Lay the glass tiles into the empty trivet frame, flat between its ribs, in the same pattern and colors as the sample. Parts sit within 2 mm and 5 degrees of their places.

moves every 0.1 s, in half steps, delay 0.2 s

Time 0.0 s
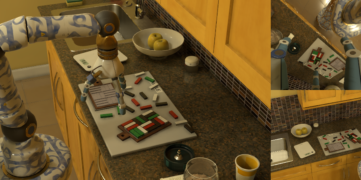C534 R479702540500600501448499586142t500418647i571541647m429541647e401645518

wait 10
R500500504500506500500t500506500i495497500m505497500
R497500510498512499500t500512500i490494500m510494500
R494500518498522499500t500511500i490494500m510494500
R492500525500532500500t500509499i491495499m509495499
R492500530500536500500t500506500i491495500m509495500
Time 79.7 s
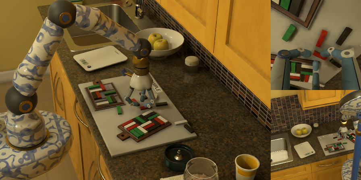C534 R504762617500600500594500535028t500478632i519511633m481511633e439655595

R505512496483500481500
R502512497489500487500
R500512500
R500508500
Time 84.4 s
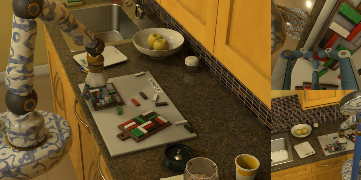C534 R460763623500600500595500532016t500484632i514507633m486507632e413644587

Rt500496500
hold
hold
hold
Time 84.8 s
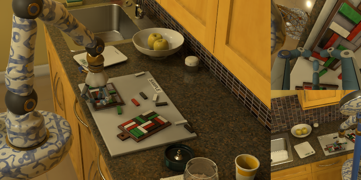C534 R460763624500600500595500532027t500478633i519511633m481511632e413644587

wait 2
R500494500
R503486499
R515484497
R533488499500502500500
R563492500500504500500
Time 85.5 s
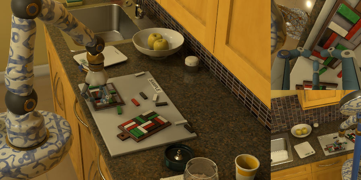C534 R461761623500600500595500532028t500478632i519511633m481511632e412644586

R586494500500506500500
R593496499500506500500
R596498499498504499500
R596500499498504499500
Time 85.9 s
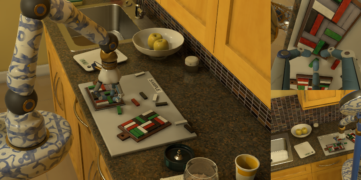C534 R476759624500600500596500529028t500478632i519511633m481511632e419646590

R593500499501506498500
R593500499501506498500
R593500499501504498500
R593506499501504498500
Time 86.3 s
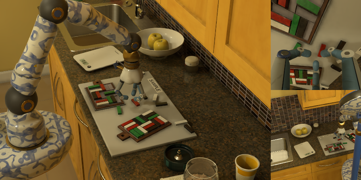C534 R497759624499600500597501525028t500478632i519511633m481511632e432652597

R586510500501506498500
R563512500
R538512499499502497500
R516506500
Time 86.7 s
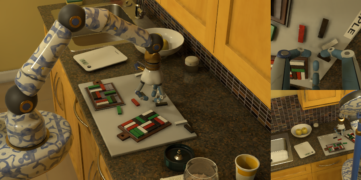C534 R516760624499600500598501522028t500478632i519511633m481511632e446661600

hold
hold
hold
hold
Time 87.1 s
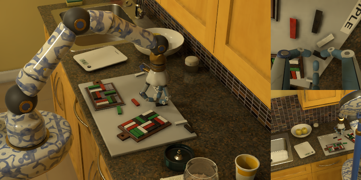C534 R520761624500600500598500521028t500478632i519511633m481511632e450665601

R505510496500502500500
R509518493
R508520495
R503516499
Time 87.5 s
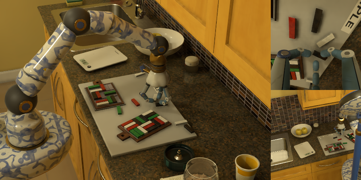C534 R520763623500600500598500520028t500478632i519511633m481511632e450665601

hold
hold
hold
Rt500506500i496497500m504497500
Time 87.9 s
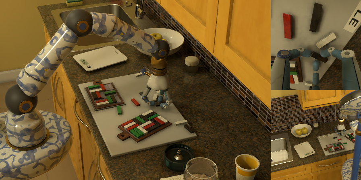C534 R521766623500600500598500520028t500478632i519511633m481511632e452667602

hold
Ri496497500m504497500
Rt500504500i495497500m504498500
Rt500503500i495498500m504498500
Rt500504500i495498500m504498500
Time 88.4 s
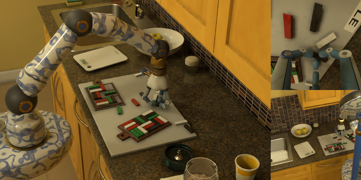C534 R521766623500600500598500520018t500484632i515508633m485508633e452667602

Rt500500499i498499498m502499498
Ri497499497
R500498500
R500490500
R492480502i498499499
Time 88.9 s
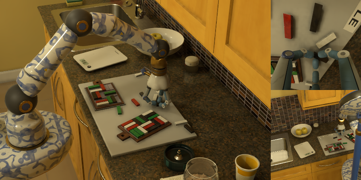C534 R521766623500600500598500520015t500485632i514507633m486507633e452667602

R475474506500498500500
R449470512500496500500
R421472520500494500500
R402480524500492500500
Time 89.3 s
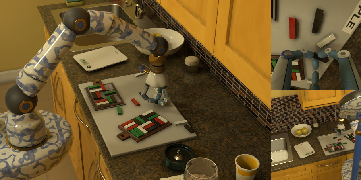C534 R519762623500600500598500521015t500485632i514507633m486507632e449664601

R397490525500492500500
R399498526501492503500
R399500526501494503500
R401502525499494502500
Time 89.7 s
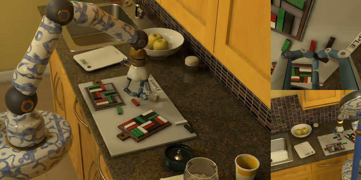C534 R499758628501600500597499526015t500485632i514507633m486507632e435654599

R403504526499492502500
R420506522499494502500
R443506513499496502500
R471506506502496501500
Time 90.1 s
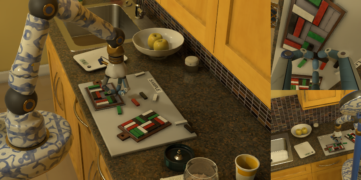C534 R477758634501600500595499531015t500485632i514507633m486507632e422648596

R489504503
hold
R502500501499500502500
hold
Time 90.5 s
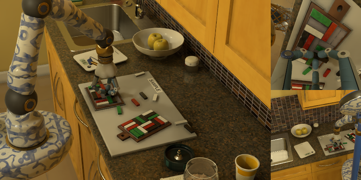C534 R469760635501600500594499534015t500485632i514507633m486507632e419647594

R501498498
hold
hold
R500500500
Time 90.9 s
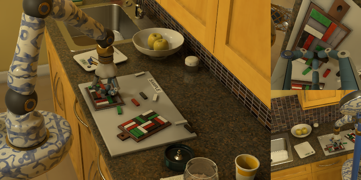C534 R469760636500600500594500534015t500485632i514507633m486507632e419647595

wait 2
R502506501500504500500
R501514503500508500500
R501514503500506500500
R502510501
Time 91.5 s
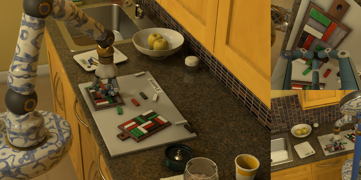C534 R469761636500600500595500532015t500485632i514507633m486507632e420647595

R500504500
hold
hold
hold
Ri498500499m502500499
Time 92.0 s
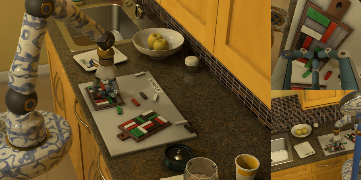C534 R469762636500600500595500530015t500485632i514507633m486507632e421648596

Rt500497500i501502499m499501500
Rt500494501i504504500m496503501
Rt500494501i505504500m495504500
hold
Rt500498500
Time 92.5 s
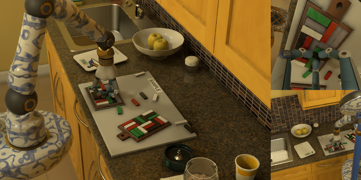C534 R469762636500600500595500530021t500481632i515509632m484509633e421648596

hold
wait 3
R500494500
R501488498
R508486498500492500500
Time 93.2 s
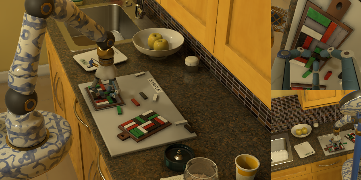C534 R469762636500600500595500530028t500478632i519511633m481511632e421648596

R520486498500482500500
R537490496500474500500
R550494495500468500500
R555496493500466500500
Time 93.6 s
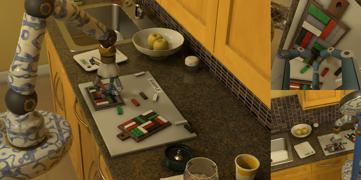C534 R472759636500600500592500539028t500478632i519511633m481511632e421648595

R555498493500466500500
R555500493500466500500
R556500491500466500500
R557500494501466498500
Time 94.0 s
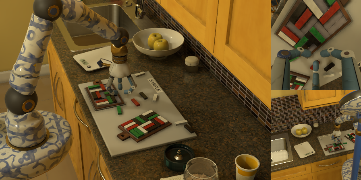C534 R484759634499600500579501561028t500478632i519511633m481511632e427650597

R555500493501466498500
R555500493501466498500
R555500493500466500500
R555500493500466500500
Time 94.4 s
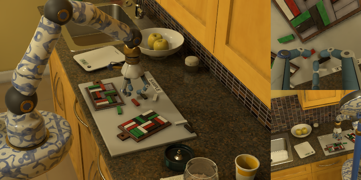C534 R497759633500600500560500580028t500478632i519511633m481511632e435654598

R555500493501468498500e531522507
R553504492501466498500e534524506
R550510495498466499500
R537512496498474499500
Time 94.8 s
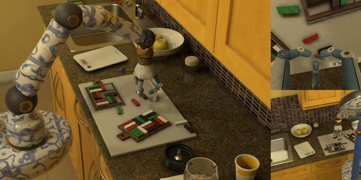C534 R509759632500600500538500593028t500478632i519511633m481511632e443659599

R523512497501480498500
hold
hold
R500500500500500500500
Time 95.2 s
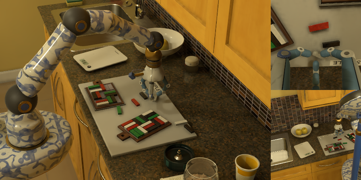C534 R516762631500600500520500598028t500478632i519511633m481511632e450664599

R500500500
hold
hold
R506510501499500506500
R510518503500500512500
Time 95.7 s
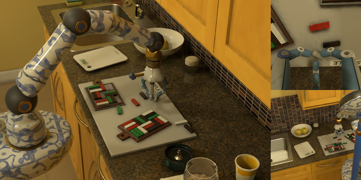C534 R516762631500600500520500598028t500478632i519511633m481511632e450664599

R508520502501500510500
R502516501
hold
R500502500
